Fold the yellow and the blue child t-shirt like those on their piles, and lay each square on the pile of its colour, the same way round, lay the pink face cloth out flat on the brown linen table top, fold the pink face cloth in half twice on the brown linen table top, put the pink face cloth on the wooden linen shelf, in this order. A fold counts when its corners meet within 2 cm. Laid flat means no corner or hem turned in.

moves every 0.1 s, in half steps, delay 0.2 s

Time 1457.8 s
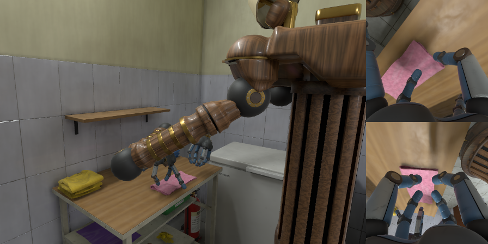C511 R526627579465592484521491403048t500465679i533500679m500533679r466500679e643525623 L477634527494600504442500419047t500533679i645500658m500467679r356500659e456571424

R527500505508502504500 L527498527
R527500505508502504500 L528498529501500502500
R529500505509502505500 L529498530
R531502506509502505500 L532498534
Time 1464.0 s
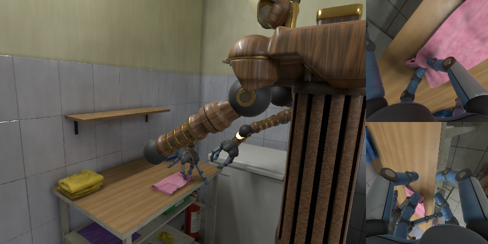C511 R561630591445581522511532406060t500460679i539500679m500540679r461500679e695537594 L509647567492599507442501419009t500511680i645500658m499483680r357500660e474575467

L497506492t500493496i499500501m500511495r499500499
L497506492t500491495i495500504m500516493r503500503
L498504491t500491495i491500508m500516492r507500506
L498504491i491500507r509500507
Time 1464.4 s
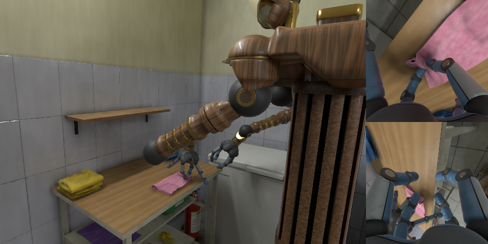C511 R561630591445581522511532406060t500460679i539500679m500540679r461500679e695537594 L509647567492599507442501419006t500509679i644500660m500484680r358500661e473575466

Li492500506r509500507
Li492500506r507500505
Li492500505r505500503
Li492500505
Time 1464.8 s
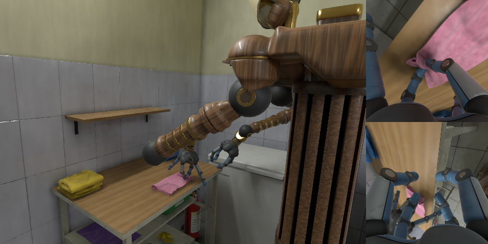C511 R561630591445581522511532406060t500460679i539500679m500540679r461500679e695537594 L509647566492599507442501419005t500508679i634500668m499484680r368500669e473575466

Li496500503r504500502
Li495500503r506500503
Li496500502r507500504
Li500500499r507500504
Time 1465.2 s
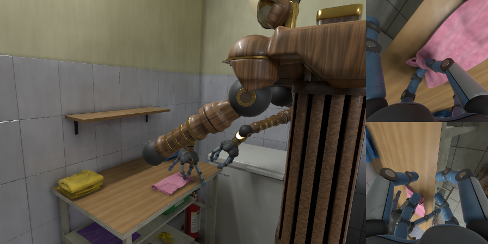C511 R561630591445581522511532406060t500460679i539500679m500540679r461500679e695537594 L509647566492599507442501419005t500508679i627500672m499484680r373500672e473575466

Li499500500r506500503
Li497500501
Li494500503
Li494500503r503500501
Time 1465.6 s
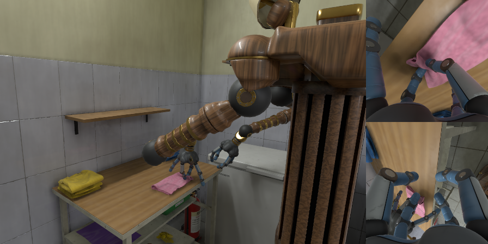C511 R561630591445581522511532406060t500460679i539500679m500540679r461500679e695537594 L509647566492599507442501419005t500508679i623500674m499484680r381500676e473575466

L499500496i495500502
L498494494500498500500
L498488494502498499500i497500501r501500500
L498484494503500498500
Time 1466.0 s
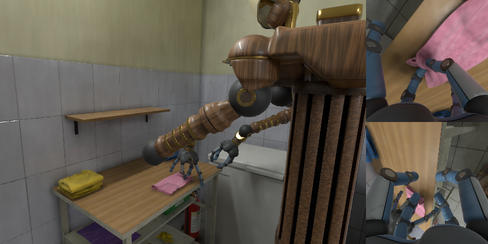C511 R561630591445581522511532406060t500460679i539500679m500540679r461500679e695537594 L508646566492599507442501418005t500508679i616500677m500484680r384500677e473575465

L497480492503500498500
L495478491503500498500
L495478491505500496500
L496478488506500495500
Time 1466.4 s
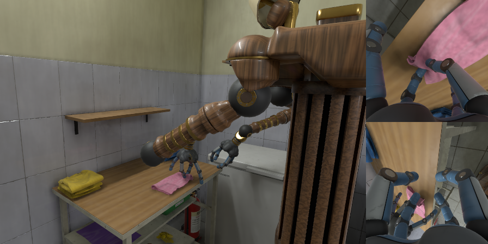C511 R561630591445581522511532406060t500460679i539500679m500540679r461500679e695537594 L508642565494599509442504418005t500508679i615500677m500484680r385500677e471575463

L493480485506500495500
L492480486506500495500e486498476
L490480485508500494500
L490482485508500494500
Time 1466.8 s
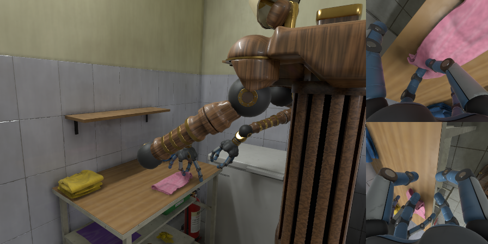C511 R561630591445581522511532406060t500460679i539500679m500540679r461500679e695537594 L506638563497599514442510419005t500508679i615500677m500484680r385500677e468576457

L491484482506500495500
L491484482508500497500
L491486482508500494500
L489488480508500494500
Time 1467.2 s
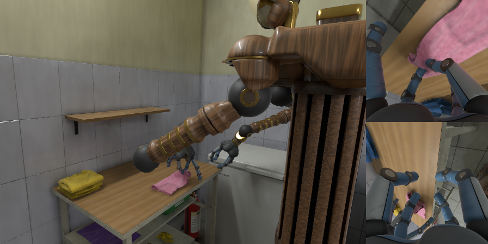C511 R561630591445581522511532406060t500460679i539500679m500540679r461500679e696537594 L504634560501598520443517420005t500508679i615500677m500484680r385500677e466577449

L489490480506500495500
L491490482506500495500
L489492483506500495500
L489494483506500495500
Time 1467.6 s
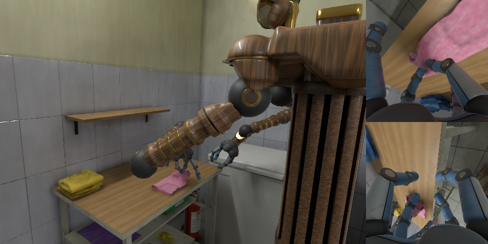C511 R561630591445581522511532406060t500460679i539500679m500540679r461500679e696537594 L502632556505597525444523421004t500508678i615500677m500484680r385500677e465580441

L492494483505500496500
L493494485505500496500
L492496486505500496500
L493498488503500498500
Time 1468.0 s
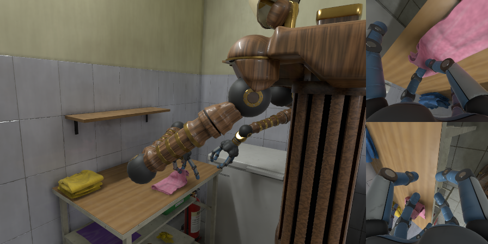C511 R561630591445581522511532406060t500460679i539500679m500540679r461500679e696537594 L500631553508595529445528422004t500508678i615500677m500484680r385500677e465582435

L495498491
hold
hold
hold
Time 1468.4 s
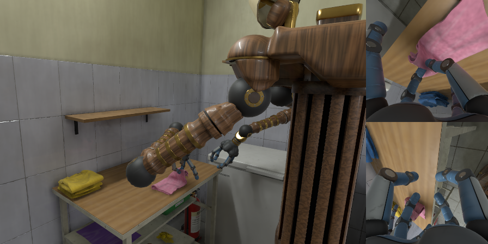C511 R561630591445581522511532406060t500460679i539500679m500540679r461500679e696537594 L499631552509595530445530422004t500508678i615500677m500484680r385500677e465582432

hold
L498498494504500499500e498500488
L494498489507498499500e500504474
L492498486510498500500e504512466
L493500485512498498500e507516464
L492502483512498498500
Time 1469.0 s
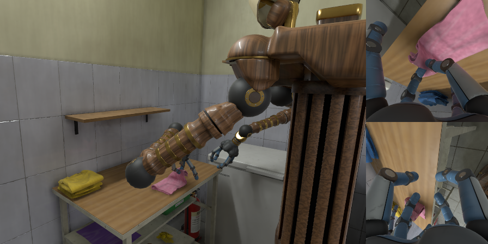C511 R561630591445581522511532406060t500460679i539500679m500540679r461500679e695537594 L498631551509594534446533423004t500508678i615500677m500484680r385500677e465583427

L489502483512498498500
L488502482513498497500
L488502482515498496500
L487504480513498497500
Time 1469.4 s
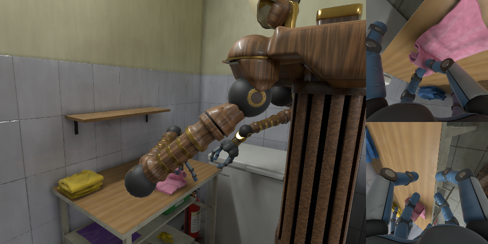C511 R561630591445581522511532406060t500460679i539500679m500540679r461500679e696537594 L496631548509590542447540425004t500508678i615500677m500484680r385500677e468588417

L487504480513498497500
L488506482515498496500
L488508482515496496500
L488510482513496497500m500515492
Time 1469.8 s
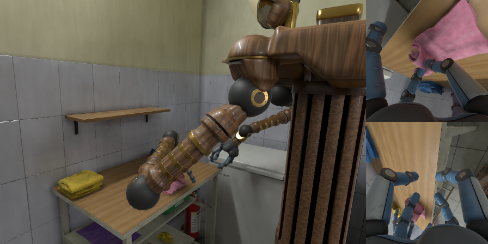C511 R561630591445581522511532406060t500460679i539500679m500540679r461500679e696537594 L493632545511585551449549429004t500508678i615500677m500484680r385500677e473592406

L489510483512498498500
L489510483510498497500
L490512485510498497500
L492510486510498497500
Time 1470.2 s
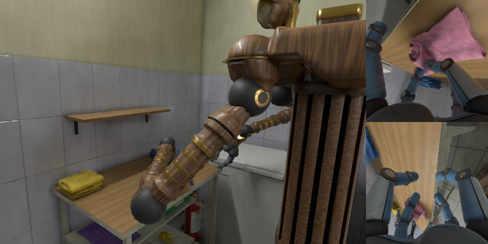C511 R561630591445581522511532406060t500460679i539500679m500540679r461500679e695537594 L491634542511580559452557433004t500507678i615500677m500484680r385500677e479596396

L494508489508498497500
L497502492
hold
hold
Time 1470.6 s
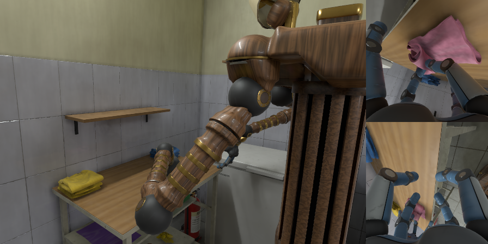C511 R561630591445581522511532406060t500460679i539500679m500540679r461500679e695537594 L489636540512576564454562436004t500507678i615500677m500484680r385500677e482597391

hold
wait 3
R495496494500494503500t500503500i498500500m500498500r502500500 L502496499503500498500
R489492489502490506500t500508500i493500500m500492500r507500500 L501494502505502496500
R484492487502488509500t500512500i489500500m500488500r511500500 L502494503506502495500
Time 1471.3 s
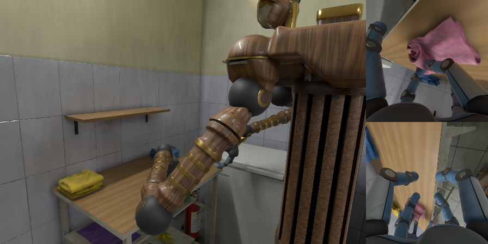C511 R561630590445581521511532406060t500460679i539500679m500540679r461500679e695536595 L489636540512575565454562436004t500507678i615500677m500484680r385500677e482597391

R482492484502484509500t500502499i497500499m500497499r503500499 L505492503507502492500
R479490483503482510500t500505498i492500497m500492497r508500497 L505492503508502491500
R479488483503482513500t500503500i497500500m500496500r503500500 L504492505508504491500
R478488482503480513500t500503500i498500500m500497500r502500500 L505492503510504490500
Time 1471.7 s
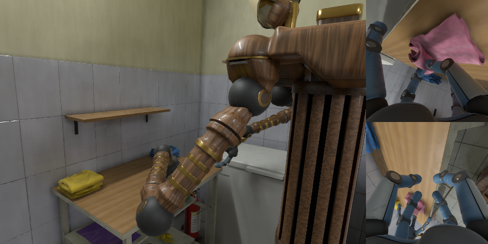C511 R557629587438577516519535408044t500468679i532500678m500532678r468500678e695535595 L490635541517572568457567440004t500507678i615500677m500484680r385500677e483598390

R475488481503478513500t500504499i496500499m500495499r504500499 L507490505510504490500
R474488480503478513500t500500501i499500501m500499501r501500501 L507490505508504488500
R473488478503476513500t500502499i498500499m500498499r502500499 L505490506510504487500
R473488478502476516500t500499501i502500502m500501502r498500502 L504492505511504489500
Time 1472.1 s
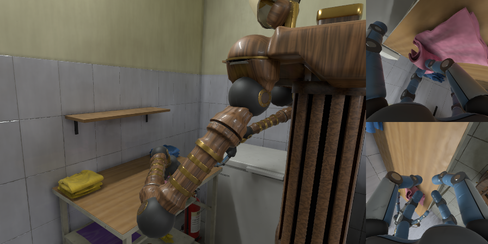C511 R551626584429570507530539413034t500473678i528500677m500527677r472500677e693532597 L491633543524566571460574445004t500507678i615500677m500484680r385500677e483598389

R473486478502476516500i500500501m500501501r500500501 L504492505513504490500
R471486477504476515500 L507492505513502490500
R470486478504476515500 L507492505511502489500
R470488478502476516500 L507492505511504489500
